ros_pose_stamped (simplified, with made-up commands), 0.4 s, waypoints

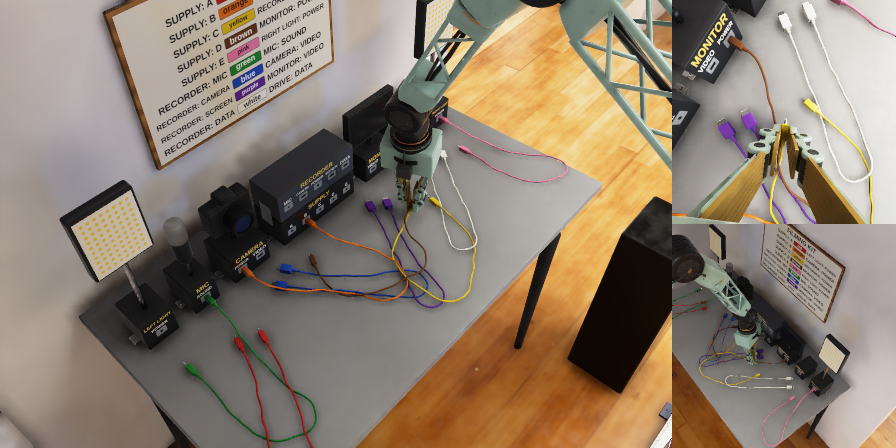R 865 -151 55, 7 -16 -98, -92 -38 0, 12. Base. Camera 211 726 1168, 49 -46 -74, -72 -69 -4
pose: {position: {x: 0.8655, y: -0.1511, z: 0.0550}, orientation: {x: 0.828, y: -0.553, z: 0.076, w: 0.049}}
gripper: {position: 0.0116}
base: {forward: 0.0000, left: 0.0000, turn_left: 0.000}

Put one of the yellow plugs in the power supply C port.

pose: {position: {x: 0.9040, y: -0.0971, z: 0.0615}, orientation: {x: 0.928, y: -0.361, z: 0.085, w: 0.030}}
gripper: {position: 0.0000}
base: {forward: -0.0001, left: -0.0001, turn_left: 0.000}
